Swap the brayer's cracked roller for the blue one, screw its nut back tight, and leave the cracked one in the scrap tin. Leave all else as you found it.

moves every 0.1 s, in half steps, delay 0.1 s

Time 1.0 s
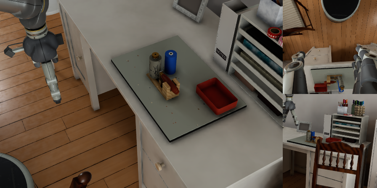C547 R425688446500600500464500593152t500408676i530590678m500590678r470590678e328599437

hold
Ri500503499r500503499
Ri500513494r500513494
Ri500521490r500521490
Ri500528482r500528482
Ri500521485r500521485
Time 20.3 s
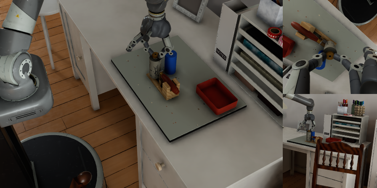C547 R511723516500600500411500546019t500478675i530608670m500520677r470606671e418627531

R498502500500406500500r500495503
R500502500500394498500i500497501
R500500500500392498500i500499500r500496502
R500500500500392500500i500499500
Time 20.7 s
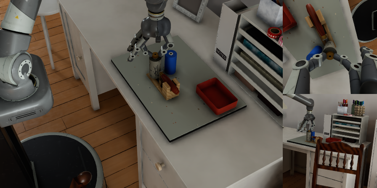C547 R511723516500600500402500478019t500478675i530600674m500520677r470602673e419618520

R500502500500394500500i500497501
R500502500500396500500i500496502r500497501
R498500498500394500500
R500500498500394500500i500496501r500497501
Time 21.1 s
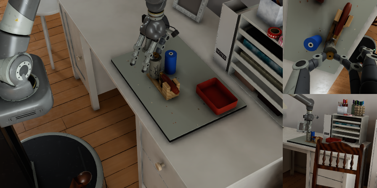C547 R511723516500600500449500414019t500478675i530598675m500520677r470599675e421613510

R500502498500394500500r500496501
R500502498502394500500
R500500498502394500500
R500500498500394500500
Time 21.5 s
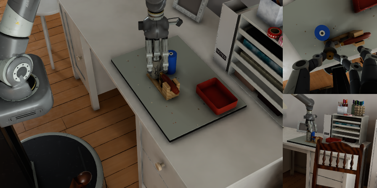C547 R511723516500600500527500404019t500478675i530594676m500520677r470594676e423610502

R500502498500394500500
R502502498500394500500
R502500498500394500500
R502500498500394500500
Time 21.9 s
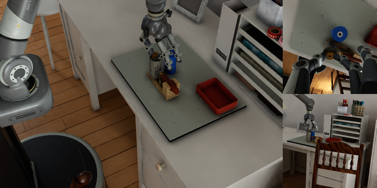C547 R511723516500600499589499454019t500478675i530594676m500520677r470594676e425609496

R502502498502394500500
R502502498500394502500
R500500500500396502500
R502502500500394500500
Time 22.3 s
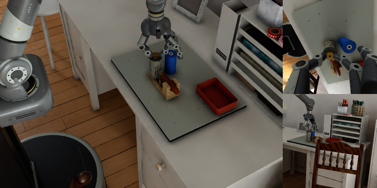C547 R511723516500600500595500533019t500478675i530594676m500520677r470594676e427608491

R502502500500394500500
R500500500500394500500
R500500500500394500500
R500502500500394500500
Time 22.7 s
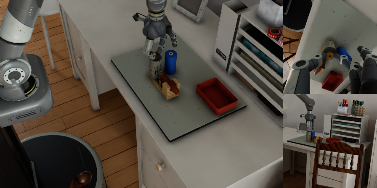C547 R511723516500600500541500591019t500478675i530594676m500520677r470594676e428608487

R502502502500396500500e508502492
R502500502500398502500
R500500502498398500500
R500502500500398500500
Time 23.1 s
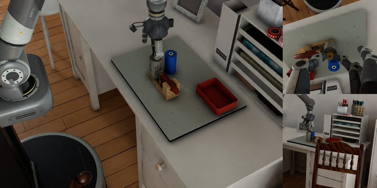C547 R512723516500600500464500593019t500478675i530594676m500520677r470594676e430608484

R498500500500398500500
R500502502500400500500
R500502502500406500500
R500500500500434500500
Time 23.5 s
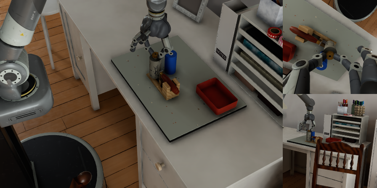C547 R511723516500600500409500542019t500478675i530594676m500520677r470594676e431608480

R500502500500462500500
R500502500500474500500
R500500500500476500500
R500502500500478500500
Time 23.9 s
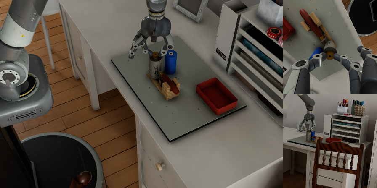C547 R511723516500600500401500512019t500478675i530594676m500520677r470594676e432608478

R498502500500478500500
R498502500500476500500e510502476
R500502500500474500500e521508451
R500502500500480500500t500515494m500475489e521508453
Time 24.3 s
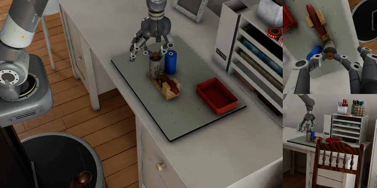C547 R511723516500600500400500494019t500478675i530594676m500520677r470594676e434609473

R500500500t500499500m500499500
Rt500498500m500501500
R500502500500502498500t500498500m500502500
R500502500500526498500t500497500m500503500
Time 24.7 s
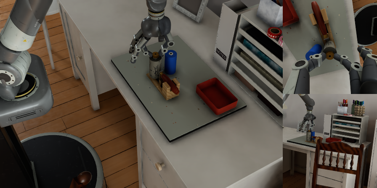C547 R511723516500600500401500488023t500475675i530594676m500522678r470594676e435609470

R500500500500568500500t500497500i500502499m500504500r500502499
R500500500500596500500t500496500i500504498m500504500r500504498
R500500500500604500500t500498500i500511495r500511495
R500498498500604500500t500498500i500519490m500502500r500515492
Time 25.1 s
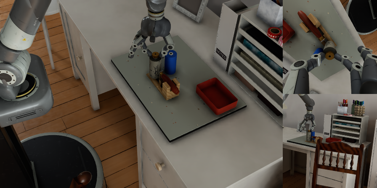C547 R511723516500600500409500540031t500472675i530596675m500526678r470596675e434609474

R502498498500604500500i500517490r500521488
R500500500500604500500t500499501i500515490r500519488
R500500500500604500500t500499501i500513491r500513490
R500500500500604500500r500507494
